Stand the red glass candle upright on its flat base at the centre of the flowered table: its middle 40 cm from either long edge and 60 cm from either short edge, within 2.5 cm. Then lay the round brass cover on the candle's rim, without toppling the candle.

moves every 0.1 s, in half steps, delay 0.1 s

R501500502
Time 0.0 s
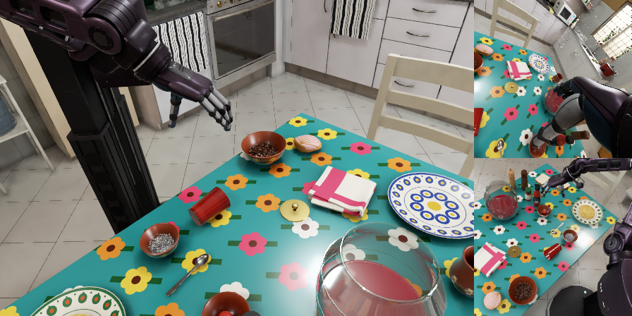C539 R476577372500600500600500498081t513490603i518589604m503590605r489590602l476588586e392514391

R499516503502504496500
R495540503507510493500
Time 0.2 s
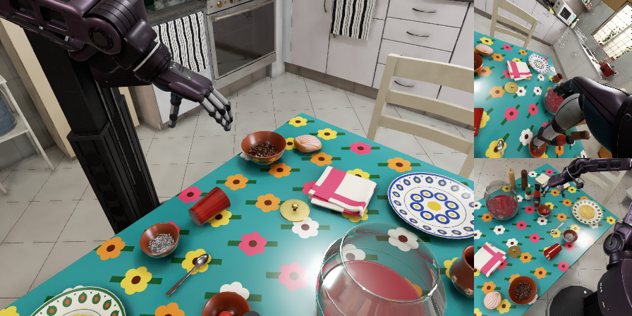C539 R476577372500600500600500498081t513490603i518589604m503590605r489590602l476588586e392515391

R489568502513516487500
R487590501517520482500
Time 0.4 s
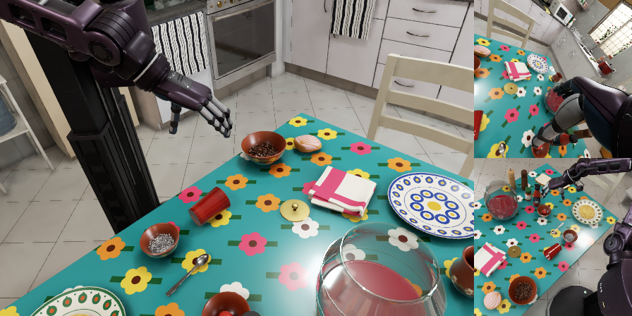C539 R475582372503600503600497493081t513490603i518589604m503590605r489590602l476588586e391515390

R485606502520524479500e492544467
R482616502520526479500
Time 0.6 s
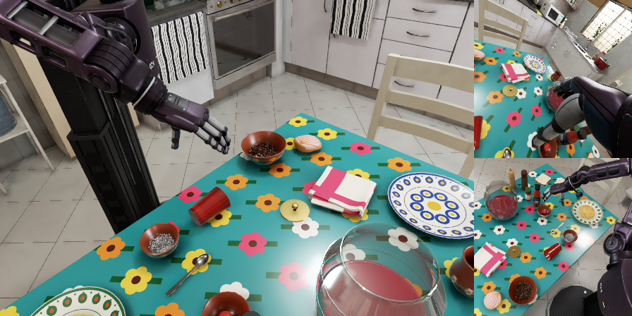C539 R474592372511599510599491486081t513490603i518589604m503590605r489590602l476588586e390519388

R480620503520528479500
R484620508521530480500
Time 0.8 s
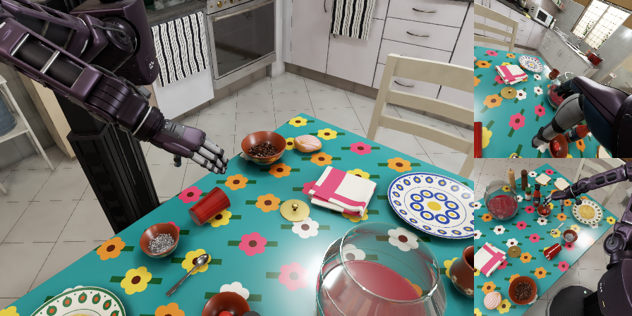C539 R472603372519597515596485476081t513490603i518589604m503590605r489590602l476588586e389524384

R483620515521530485500
R484618524521530492500
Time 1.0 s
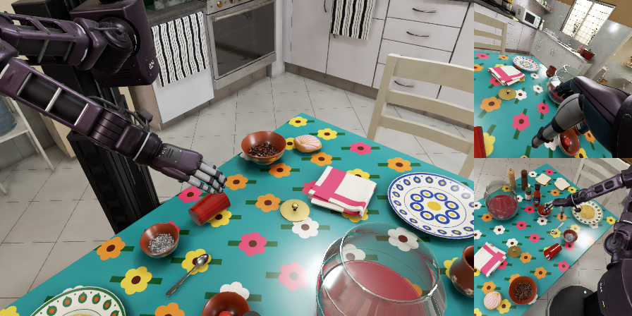C539 R471615373528594520591480464081t513490603i518589604m503590605r489590602l476588586e387535379

R487614536519532500500
R489606547518532510500
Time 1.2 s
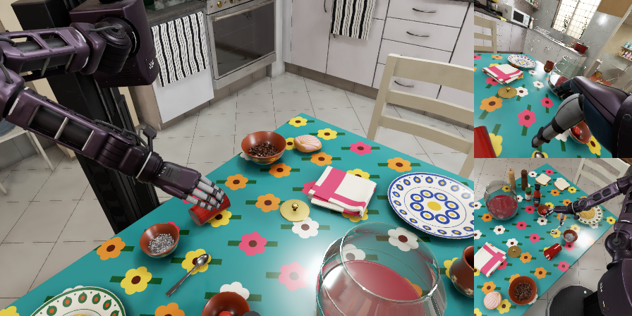C539 R469627376533591524587481454081t513490603i518589604m503590605r489590602l476588586e386545376

R492588556515530521500
R497564560512526530500
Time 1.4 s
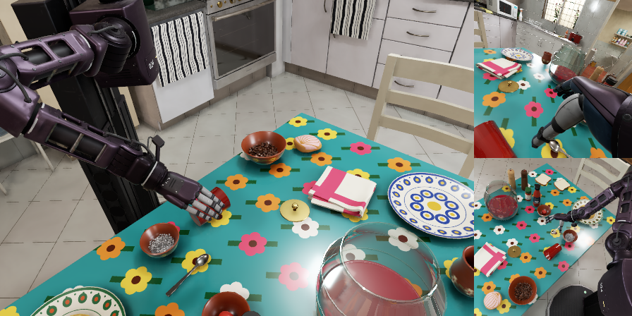C539 R468637381532591526581487443081t513490603i518589604m503590605r489590602l476588586e390550373

R501544563509520537500
R501530563508516540500
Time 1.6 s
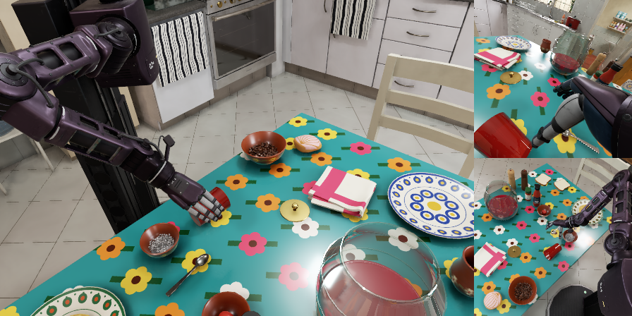C539 R468643387524593527577498436081t513490603i518589604m503590605r489590602l476588586e398552370

R501522560507512538500
R501516556506510534500
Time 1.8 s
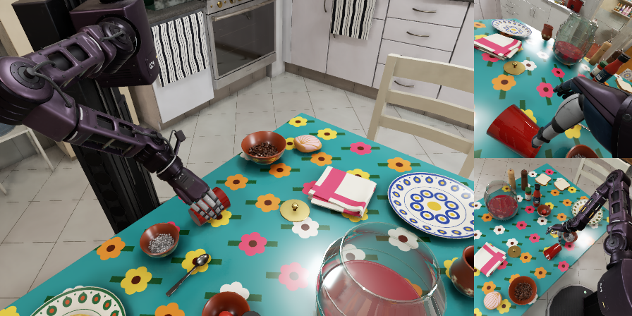C539 R467646393513595529573510432081t513490603i518589604m503590605r489590602l476588586e405554369

R502512546505508527500
R501510537505508523500
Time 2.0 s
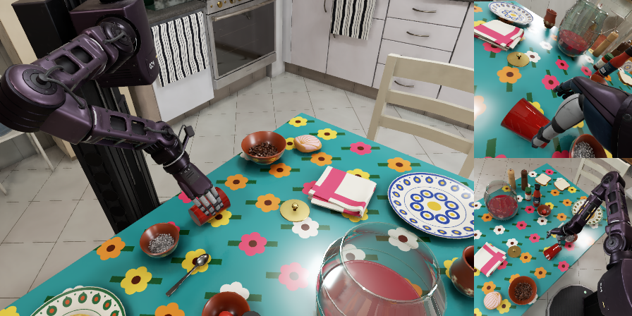C539 R467648398504595530569520430081t513490603i518589604m503590605r489590602l476588586e409557368

R501506525502504515500
hold
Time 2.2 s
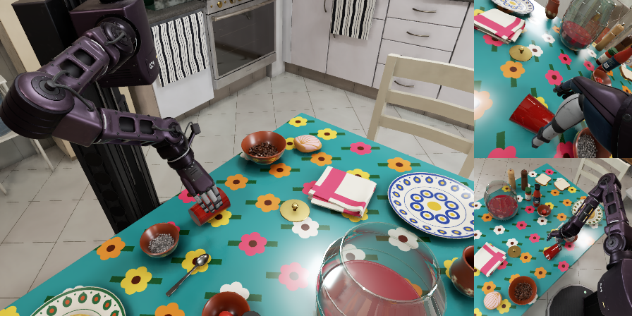C539 R467649401497595532566526429081t513490603i518589604m503590605r489590602l476588586e412561367

hold
R501498502500500500500
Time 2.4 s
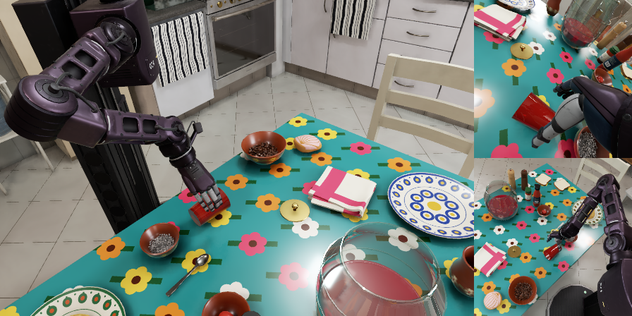C539 R467649402496595532565527429081t513490603i518589604m503590605r489590602l476588586e413562367

hold
hold
R501500502
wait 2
R502500503
hold
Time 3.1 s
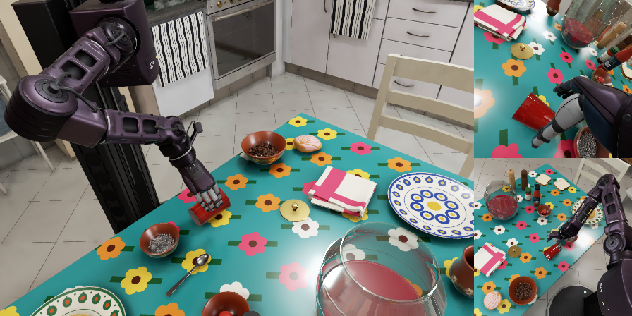C539 R467649402496595532565527429081t513490603i518589604m503590605r489590602l476588586e413562367

hold
hold
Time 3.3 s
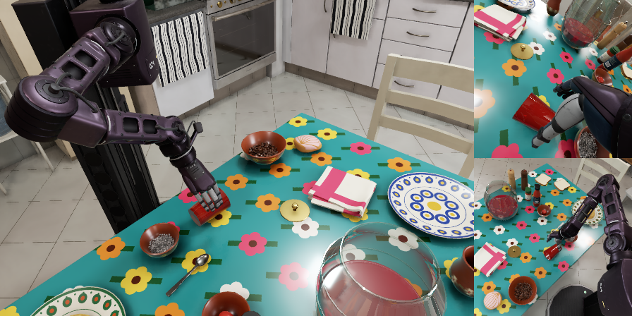C539 R467649402496595532565527429081t513490603i518589604m503590605r489590602l476588586e413562367

R500518507494498506500
R502540511488496515500
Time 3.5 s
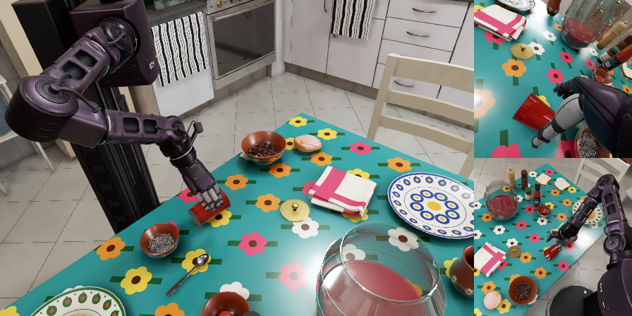C539 R467649402496595531565527429081t513490603i518589604m503590605r489590602l476588586e413562367

R504558514484494519500
R504562514482494520500
